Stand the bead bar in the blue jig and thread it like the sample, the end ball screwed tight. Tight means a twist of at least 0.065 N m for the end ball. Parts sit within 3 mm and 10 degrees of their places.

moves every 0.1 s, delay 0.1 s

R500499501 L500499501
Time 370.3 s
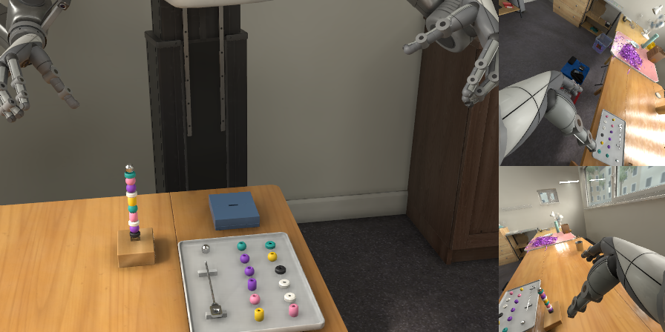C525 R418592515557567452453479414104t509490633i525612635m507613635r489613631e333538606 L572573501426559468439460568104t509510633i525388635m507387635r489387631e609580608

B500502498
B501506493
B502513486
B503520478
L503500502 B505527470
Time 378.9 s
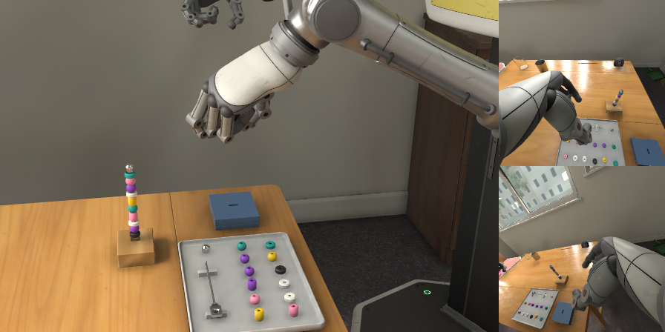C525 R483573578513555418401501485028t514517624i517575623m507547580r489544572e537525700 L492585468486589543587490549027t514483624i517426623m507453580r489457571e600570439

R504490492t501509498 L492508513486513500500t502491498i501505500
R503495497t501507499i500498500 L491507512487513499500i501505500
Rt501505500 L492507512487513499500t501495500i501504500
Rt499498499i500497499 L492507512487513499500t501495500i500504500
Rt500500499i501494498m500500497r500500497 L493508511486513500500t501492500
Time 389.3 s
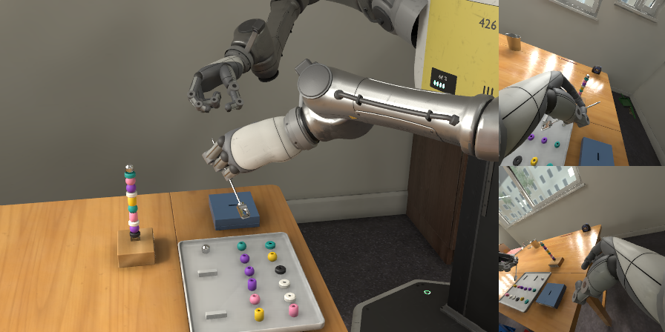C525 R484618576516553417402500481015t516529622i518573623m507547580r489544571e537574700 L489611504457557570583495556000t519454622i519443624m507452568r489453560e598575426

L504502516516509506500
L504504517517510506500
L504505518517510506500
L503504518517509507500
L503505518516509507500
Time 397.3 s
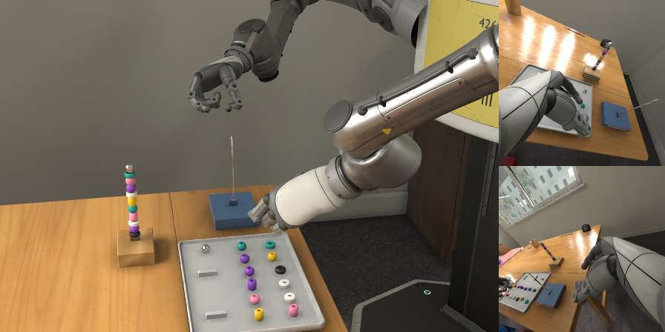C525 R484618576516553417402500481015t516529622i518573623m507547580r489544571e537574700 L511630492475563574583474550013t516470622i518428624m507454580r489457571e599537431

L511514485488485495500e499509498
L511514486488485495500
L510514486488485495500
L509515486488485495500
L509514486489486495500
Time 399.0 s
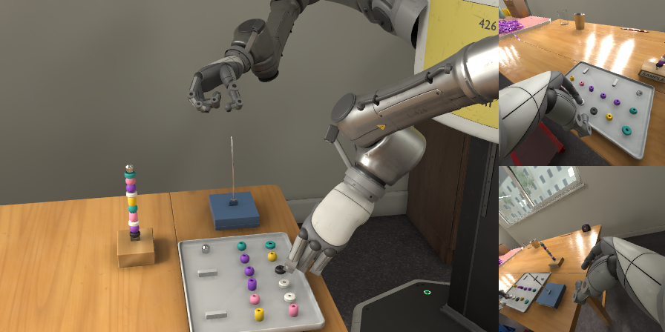C525 R484618576516553417402500481015t516529622i518573623m507547580r489544571e537574700 L519644477463587532547488588013t516470622i518428624m507454580r489457571e592543433

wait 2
Le505511494
Le511524488
L501500500e515532484
Le515534485
Le513531488
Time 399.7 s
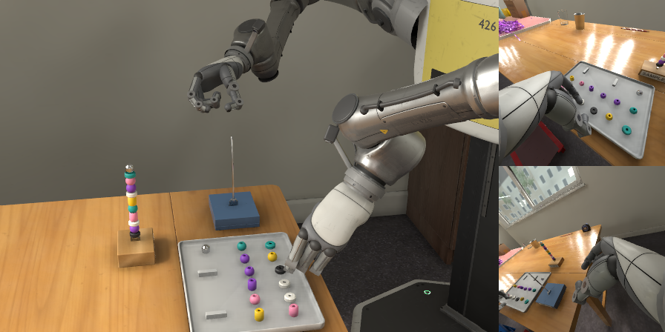C525 R484618576516553417402500481015t516529622i518573623m507547580r489544571e537574700 L519644478464588532547488588013t516470622i518428624m507454580r489457571e596551429

L501499499
hold
hold
L492506505500500501500
L484512510
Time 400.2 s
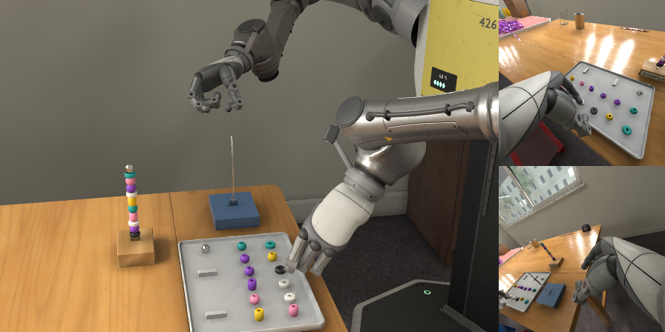C525 R484618576516553417402500481015t516529622i518573623m507547580r489544571e537574700 L519644477463588532547488588013t516470622i518428624m507454580r489457571e600558426

L484516509
L490514506
L496508502
L500502501
L501500500
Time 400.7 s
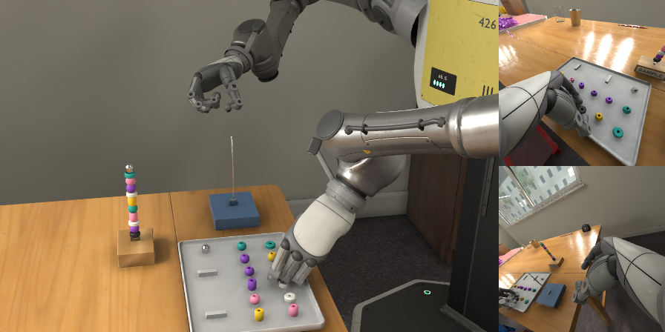C525 R484618576516553417402500481015t516529622i518573623m507547580r489544571e537574700 L512650481463587532547488588012t516470622i518429624m507454580r489457571e593564429

hold
Lt500498500i500502500
Lt501495500i501505500
hold
Lt501495500i501505500
Lt501495500i500505500
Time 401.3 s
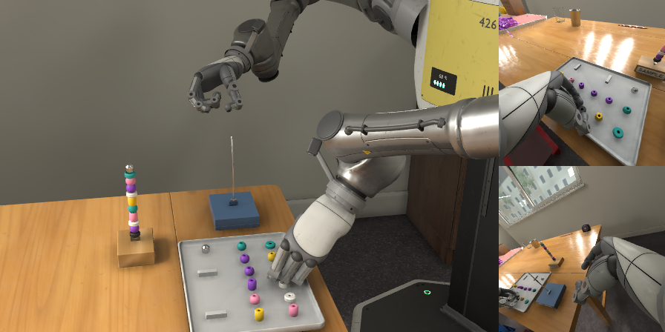C525 R484618576516553417402500481015t516529622i518573623m507547580r489544571e537574700 L513650481463587532547488588007t517466622i519433624m507454580r489457571e593565429

Lt501495500i500505500
Lt500499500i500501500
Lt500497498i500503498m500499499r500500499
Lt500494497i501506496m500500497r500500497
Lt500494498i501506497m500500496
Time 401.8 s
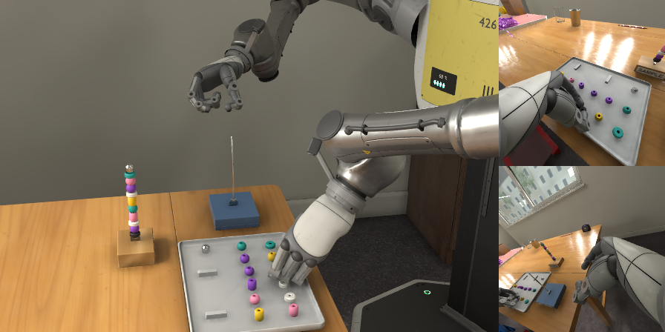C525 R484618576516553417402500481015t516529622i518573623m507547580r489544571e537574700 L513650481463587532547488588003t517463623i519436624m507453579r489457571e593564429

L501497501t500493498r500500497
L500486504t500495499i500504499m500500497r500500497
L498473509t500496499i500502500m500500497r500500497
L495462516500501501500r500499497
L492459524500503501500m500499498
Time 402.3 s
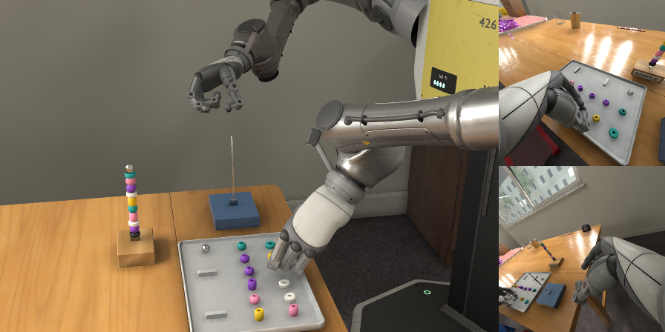C525 R484618576516553417402500481015t516529622i518573623m507547580r489544571e537574700 L512643483463587532547488588003t517463623i519436624m507453574r489457566e591559430

L489462533499507501500m500499500
L487467538498510501500
L486470541498511501500
L486471542499511501500e478482521
L486471542499511502500t500496498i501504498
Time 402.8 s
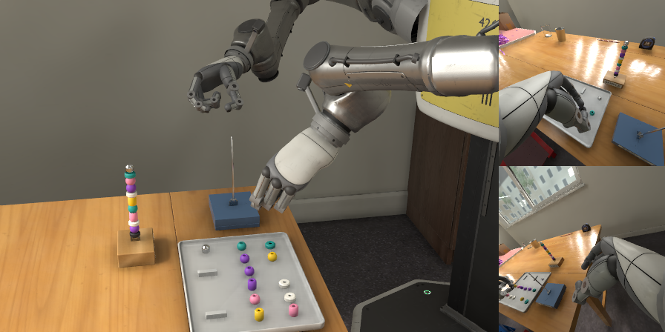C525 R484618576516553417402500481015t516529622i518573623m507547580r489544571e537574700 L506627499465587534557491581003t517463623i518436624m507452573r489456565e583551436

L486471541499511502500t500495498m500500499
L487473539499511502500t500495498i501505498m500500498r500499499
L489476534499509501500t500494498r500499498
L492482525499507501500t500494498i501505498m500500498r500499498
L494487517500504501500t500495498i500504498
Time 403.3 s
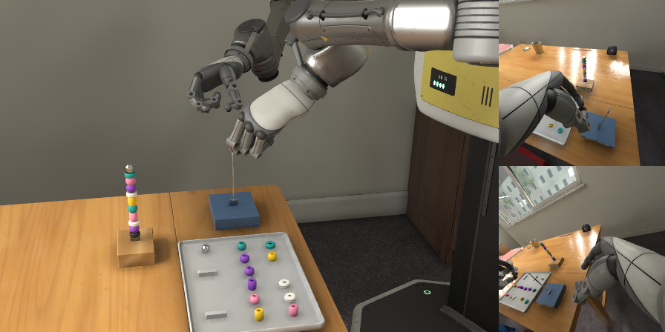C525 R484618576516553417402500481015t516529622i518573623m507547580r489544571e536574700 L498612521471588538572494569003t517463623i519436624m507452571r489455563e572542449

L498494508500502501500t500496499i500503499m499500500r500500501
Lt500496499m500500502
Lt500496499r500501502
Lt500496499m500500502
hold
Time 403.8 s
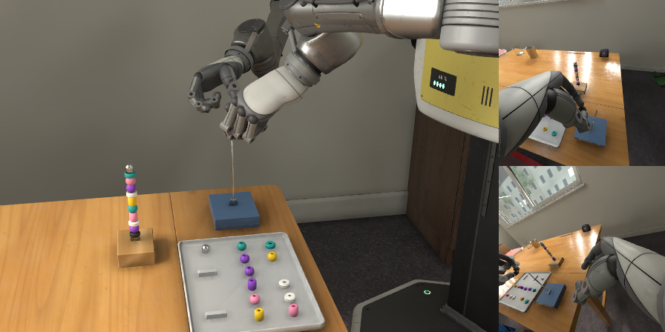C525 R484618576516553417402500481015t516529622i518573623m507547580r489544571e536574700 L497610525471588538574495567003t517463623i519436624m507452572r489455564e571541450

hold
L502499500
hold
hold
hold
L497498506
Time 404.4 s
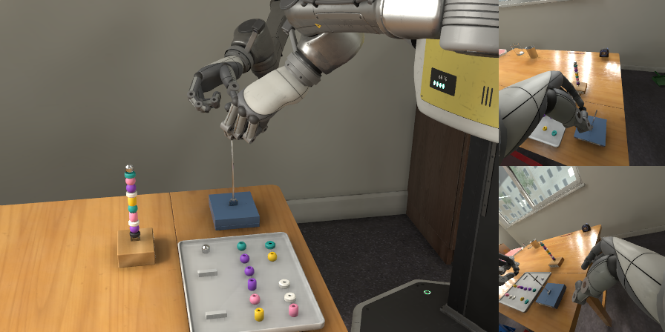C525 R484618576516553417402500481015t516529622i518573623m507547580r489544571e536574700 L497610525471588538574495567003t517463623i519436624m507452573r489455565e571541450

L493498512
L491499515
L492500514
L495501509
L498502504
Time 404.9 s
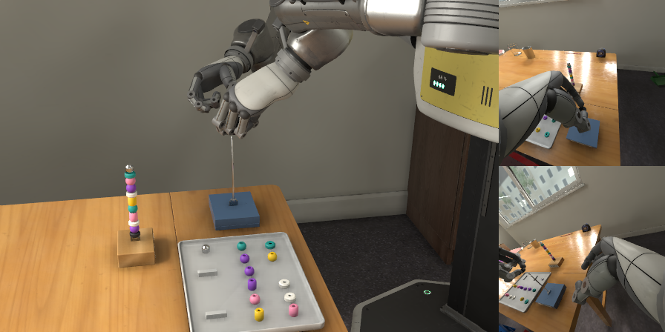C525 R484618576516553417402500481015t516529622i518573623m507547580r489544571e536574700 L493610531471588538574495567003t517463623i519436624m507452573r489455565e567542455

L500503501
L501503501t500496498m500500501r500500501
L501503500
L501505500
L502513498
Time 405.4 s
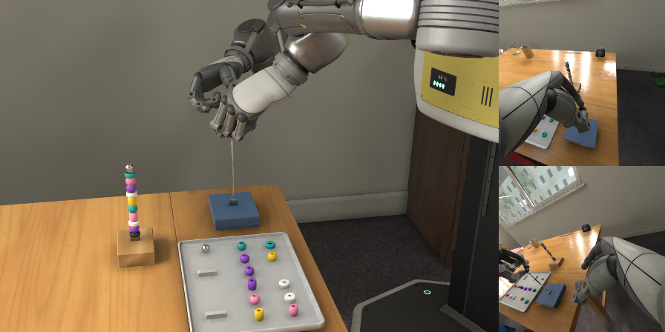C525 R484618576516553417402500481015t516529622i518573623m507547580r489544571e536574700 L492612531471588538574495567003t517463623i519436624m507453573r489455565e566543456

L502521497t500496499
L502527496t500496499
L501529496t500496499
L501530496t500496499
L502530496t500496498
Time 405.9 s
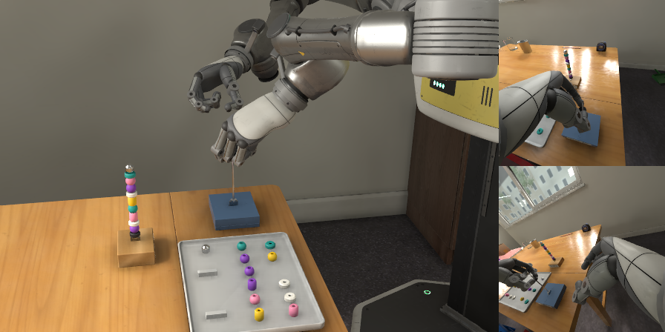C525 R484618576516553417402500481015t516529622i518573623m507547580r489544571e536574700 L492625530471588538574495567003t517463623i519436624m507453573r489455566e564550455

L502530496t500496498e497517500
L502529497t499496498
L501523498t499496499
L501517498500500500500t499496499
L502509498t499496499
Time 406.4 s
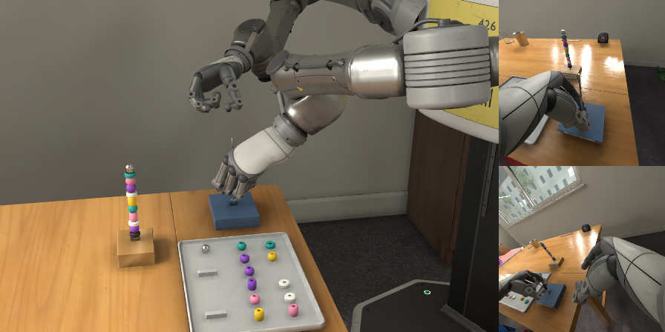C525 R484618576516553417402500481015t516529622i518573623m507547580r489544571e536574700 L492639528471588538574495567003t517463623i519436624m507453573r489455566e563559456

Lt499496499
Lt499496499
Lt499496498
Lt499497499i500502499
Lt500499500i500501500
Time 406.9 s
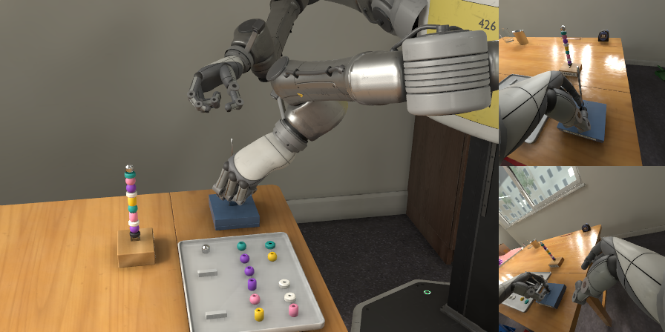C525 R484618576516553417402500481015t516529622i518573623m507547580r489544571e536574700 L493641528471588538574495567002t517463622i519436624m507453573r489455566e563561455

Lt500501500i500499500
Lt500502500
hold
Lt499504500i499496500m500500502r500501502
Lt499505500i499495500r500501504
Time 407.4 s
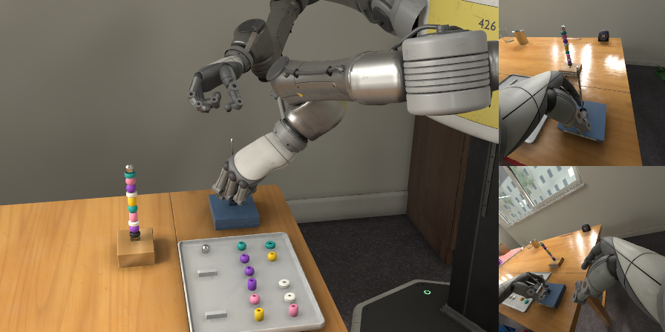C525 R484618576516553417402500481015t516529622i518573623m507547580r489544571e536574700 L493641528471588538574495567005t517465623i518434624m507453574r489456566e563561455

Lm500500502r500501504
Lm500500502r500500503
Lm500500502r500500502
L502499498m500500502
L509499488m500500502
L517500475m500500502
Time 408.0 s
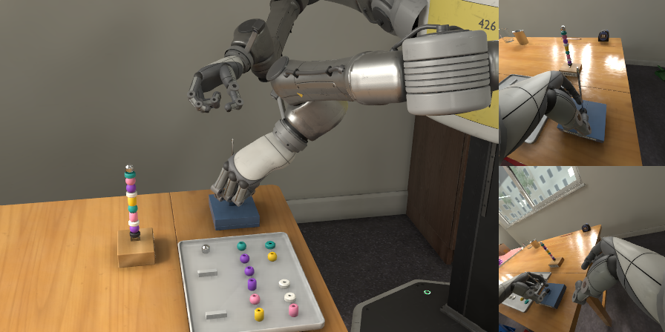C525 R484618576516553417402500481015t516529622i518573623m507547580r489544571e536574700 L493641528471588538574495567012t516469623i518430624m507453577r489457571e563561455

L520501460501495502500m500500502
L519502451501489503500m500500502
L515503447501485504500
L512504447501484505500
L511504449501484505500
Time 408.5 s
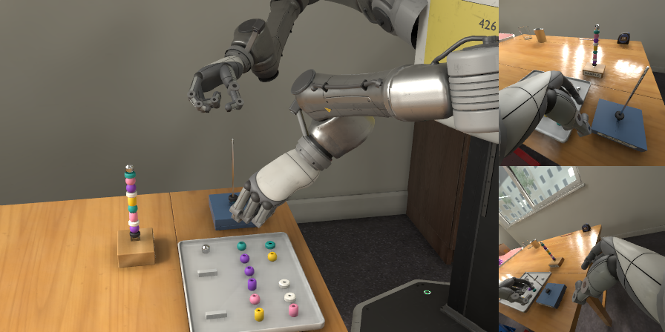C525 R484618576516553417402500481015t516529622i518573623m507547580r489544571e537574700 L501642507463586535565497576012t516469623i518430624m507453580r489457571e575562442

L511504453501485504500
L508502464500488503500e516504488
L505502476500492503500e508501494
L503500488e503500498
Le502500499
